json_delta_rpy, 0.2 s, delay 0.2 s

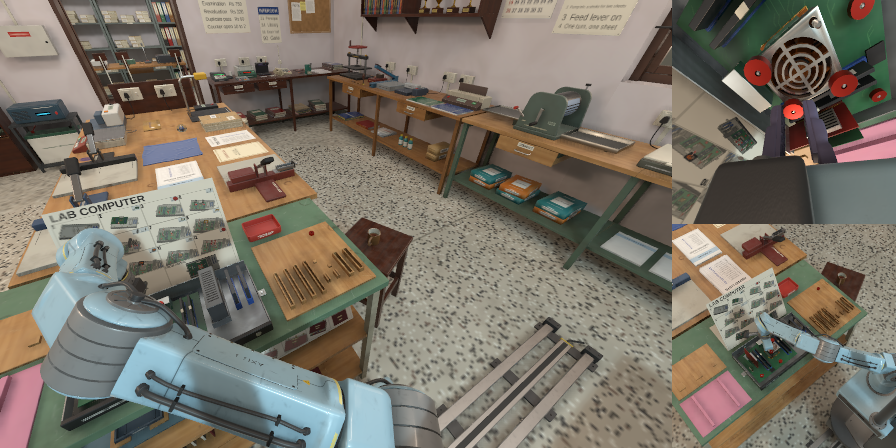R 604 357 100, 1 0 -100, -91 41 -1, 19. Base. Camera 14 139 670, 67 -41 -62, -52 -85 0

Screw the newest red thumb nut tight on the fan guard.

{"arm": {"grip": 0.41}}
